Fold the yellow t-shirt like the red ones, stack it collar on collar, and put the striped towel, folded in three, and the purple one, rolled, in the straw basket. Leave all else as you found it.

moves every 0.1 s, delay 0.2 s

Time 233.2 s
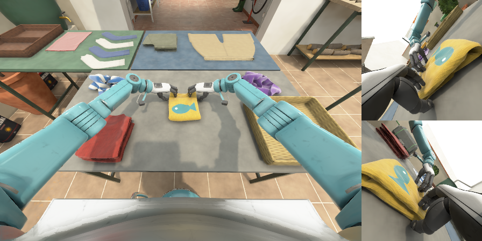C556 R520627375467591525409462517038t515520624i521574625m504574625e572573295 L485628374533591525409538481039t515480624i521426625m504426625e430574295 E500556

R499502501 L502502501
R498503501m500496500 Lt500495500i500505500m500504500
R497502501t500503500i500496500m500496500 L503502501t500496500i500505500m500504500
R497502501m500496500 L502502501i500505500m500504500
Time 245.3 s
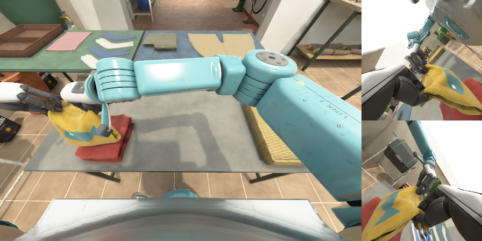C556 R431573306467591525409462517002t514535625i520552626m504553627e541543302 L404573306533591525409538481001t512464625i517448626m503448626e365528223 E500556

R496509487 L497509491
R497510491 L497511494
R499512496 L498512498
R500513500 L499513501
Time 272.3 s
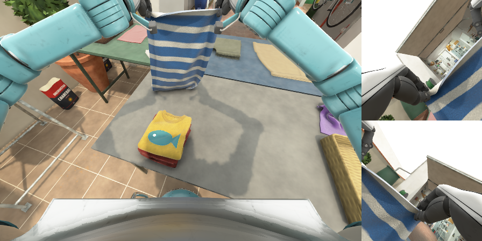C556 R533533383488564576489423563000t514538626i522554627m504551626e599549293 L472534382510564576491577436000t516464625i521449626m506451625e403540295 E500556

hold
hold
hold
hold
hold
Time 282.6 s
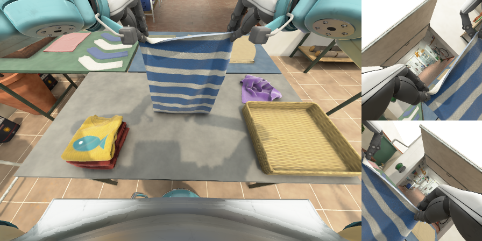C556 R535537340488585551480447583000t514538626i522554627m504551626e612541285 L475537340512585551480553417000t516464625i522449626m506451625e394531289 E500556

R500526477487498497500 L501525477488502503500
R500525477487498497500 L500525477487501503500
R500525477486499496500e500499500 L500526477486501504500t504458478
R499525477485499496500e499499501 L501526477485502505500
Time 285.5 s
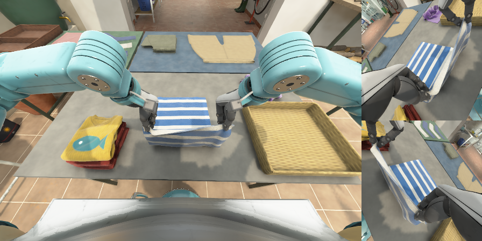C556 R535583299510594467471534589000t514539626i522554627m504551626e608549287 L475583298489594467471465411000t516463625i522449626m503453624e400542294 E500556

R497521490496500499500 L495521490495500502500
R497524492496500499500 L495524492496500502500
R497524498497500499500 L495523498498500501500
R497520508498500499500 L495520508499500501500
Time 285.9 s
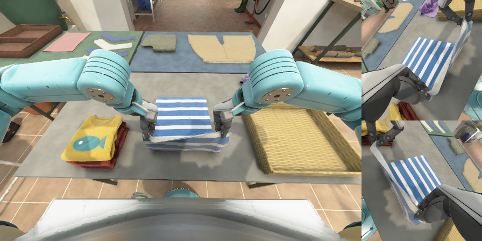C556 R534591295512592462471540587000t514539625i522554627m504551626e607552287 L474591295488591461472459413000t516463625i522449626m503453624e400545293 E500556

R497516517 L496516517
R498514524500500500500 L496514524499500500500
R499513527500500500500 L497513527
R499514527 L496515527500499500500
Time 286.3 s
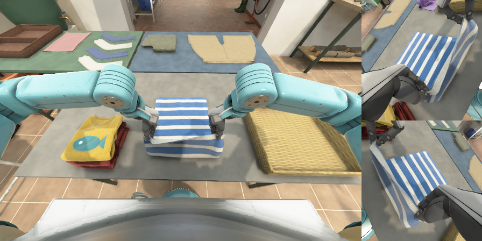C556 R533598298513590459472543586000t514539625i522554627m504551626e605557287 L472598298487590459472457414000t516463626i522449626m503453624e399550291 E500556

R500517525500501500500 L496517525
R500520523500502500500 L497519523501499500500
R500521522501502500500 L497520522501498501500
R500521521 L497521521
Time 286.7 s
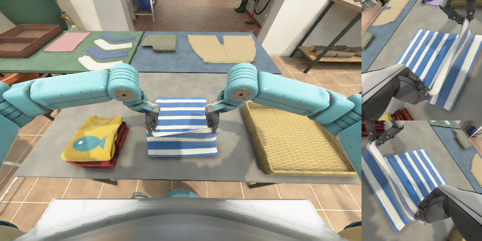C556 R532605309513590457473544585000t514539625i522554627m504551626e603559288 L471605309487590458473456414000t516463625i522449626m503453624e399553291 E500556

R501521519501502500500 L497521519501498500500e503505500
R501521516501502499500 L497521515
R500520513501502500500 L497520513501498500500
R500519512501502500500 L497519512
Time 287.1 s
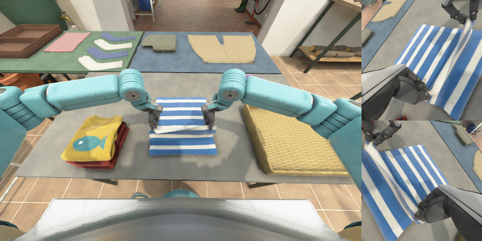C556 R531614316511590457475545586000t514539625i522554627m504551626e600563288 L471614316488590457476456414000t516463625i522449626m503453624e401556291 E500556

R501518510 L498518510501499500500
R501515508501501500500 L498514508501499500500
R501510506501501500500 L498510506501499500500
R501505504 L498505504
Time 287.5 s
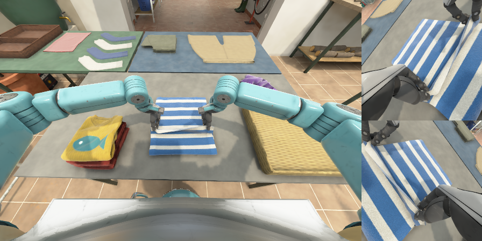C556 R531622320511590457477545587000t514539625i522554627m504551626e598566288 L470622320489590457478456413000t516463625i522449626m503453624e402559291 E500556

L498502503
hold
hold
hold
R502500502503500500500t505538480i497475487m501488492 L499499502503500500500t504461481i496525487m502507496
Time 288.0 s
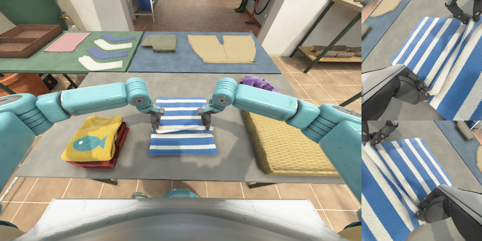C556 R531624321510590457478544587000t514539625i522554627m504551626e597567288 L470624321490590457478456413000t516463625i522449626m503453624e403561291 E500556

R502500503505500501500t503517492i498491495m500501497 L499499503505500499500t501481492i498505497m501495500
R502499504507500501500t501492498i499510499m501516500 L498499503507500499500t499505498i499487500m500484501
R502499505508500502500t501482499i500513498m502518500e507497497 L498499504508500499500t499515499i499480499m500482501
R501499505508500502500t502480499i500518498m502518499 L498499505508500498500t499519499i499480498m501482500
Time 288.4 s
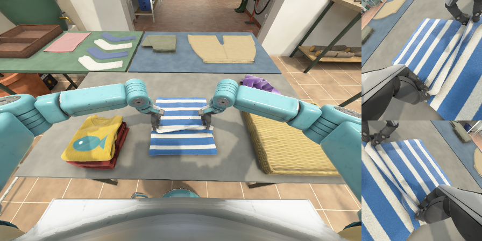C556 R531624322510592461477540589000t514540625i521556627m502554626e598567288 L470624322491592461478460411000t516463625i522447626m504450624e402561290 E500556

R501499504508500502500t500485500i500513499m501509499 L500499505508500498500t500515500i500487499m501487501
R501500503507500502500t500495501i500506501m500503500 L500499504508500498500t500505500i500496500m501493501
R500500503507500502500t500500501i500500501 L500500503507500498500
R500499504506500502500 L499500503506500498500
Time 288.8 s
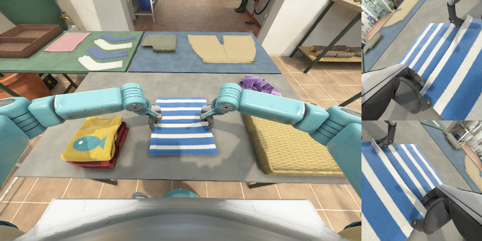C556 R531624324507596471477529593036t515521624i521572624m504572625e601567286 L470624324493596472477471407036t515479624i521427625m504430625e400561288 E500556

R500499503505500501500 L500499503505500499500t500499500i500501500
hold
R500500500501500500500
hold
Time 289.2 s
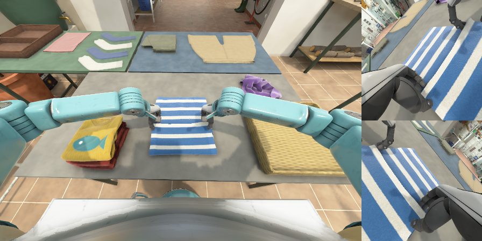C556 R531623326505598479476521595034t515522625i521572625m504572625e603567284 L470623326495598479477479405035t515478624i521428625m504428625e398562287 E500556

hold
R500501503504500501500 L499501503504500499500
R500502507507500502500 L499502507508500498500
R500502510511500503500 L499502510511500497500
R501502513514500503500 L499502513513500497500e494503494
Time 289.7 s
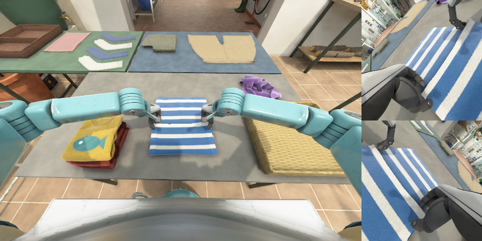C556 R531624326505598482476519595034t515522625i521572625m504572625e603568284 L470623326495598482477481405035t515478624i521428625m504428625e397562286 E500556

R501502515513500503500 L499502515513500497500
R500502516511500503500 L500502516512500497500
R500502517508500503500 L500502517509500498500
R500501518506500502500 L499501518506500499500
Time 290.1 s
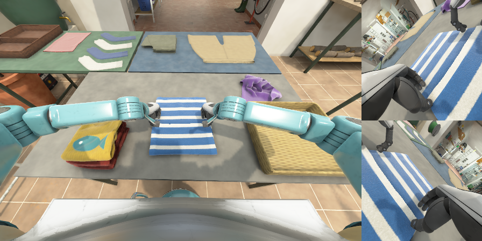C556 R531624332500600499475501597034t515522625i521572625m504572625e605570281 L470624332499600499476499403035t515478624i521428625m504428625e395564284 E500556

R500498520504500501500 L500498520503500499500
R501494522502501500500 L499494522502499499500
R501488526500502500500e493490512 L499488526500499500500
R501485529498502500500 L498485528498498500500
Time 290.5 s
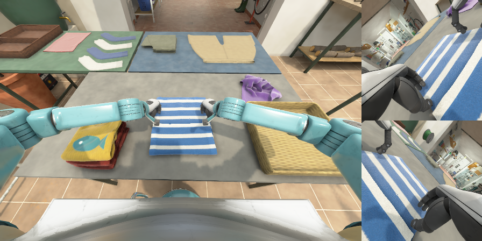C556 R531625340498600508476492597034t515522625i521572625m504572625e605571280 L470625340502600508476508403035t515478624i521428625m504428625e396566284 E500556

R501484530497502499500 L499483531497498500500
R502485531497502499500 L499485532497498501500e514486515
R501489533497502499500 L499489533497497501500e517487516
R501494533497503499500 L498494533496497501500
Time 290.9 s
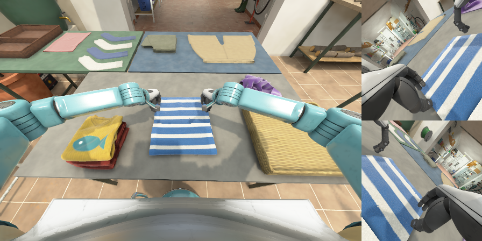C556 R532619352498600506478494597034t515522625i521572625m504572625e600567286 L469619352502600506479506403035t515478624i521428625m504428625e400562288 E500556

R501497528497503499500 L499497528497498501500
R501497520498502500500 L499498520498499500500
R501498510 L499498510499499500500
R501499504500500500500
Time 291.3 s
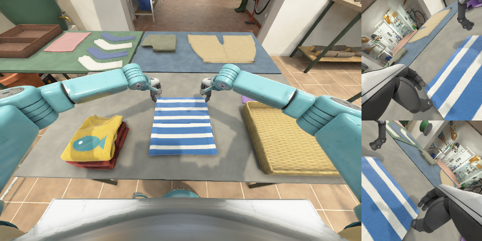C556 R532616365500600501482499598034t515522625i521572625m504572625e593563292 L468616365500600501482501402035t515478624i521428625m504428625e407557294 E500556

L500500500
hold
hold
hold
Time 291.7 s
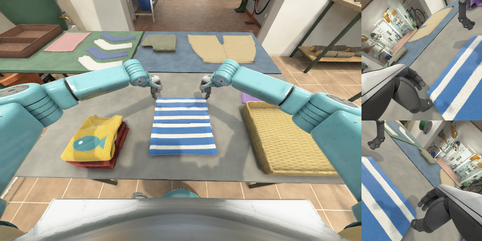C556 R532615368500600500482500598034t515522625i521572625m504572625e591563294 L468615367500600500483500402035t515478624i521428625m504428625e409557295 E500556

R500504502 L500503502
R500508505499501500500 L500507505499499500500
R500513509498502500500 L500513510498498500500
R500517512497502499500 L501517513497498501500
R501518512497502499500 L500519512497498501500
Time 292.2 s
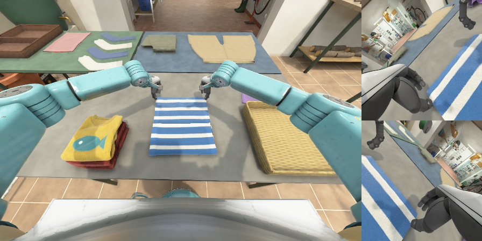C556 R532617369500600499483501599034t515522625i521572625m504572625e590563294 L468617369500600499484499401035t515478624i521428625m504428625e410558296 E500556

R501517510 L500517510
R500514507499501500500 L500514507499499500500
R499511504 L500511504
R500509502 L500509502
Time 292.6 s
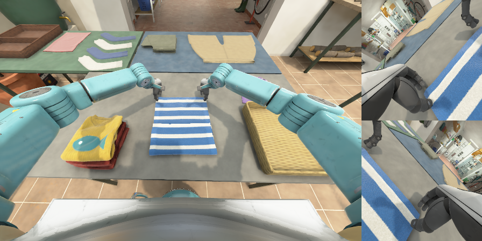C556 R533625374500600496486504599034t515522625i521572625m504572625e583565296 L468625373499600495486495401035t515478624i521428625m504428625e417561297 E500556

R500508501e497500501 L500508501
R500506501 L500506501
R501504501 L500504501
hold
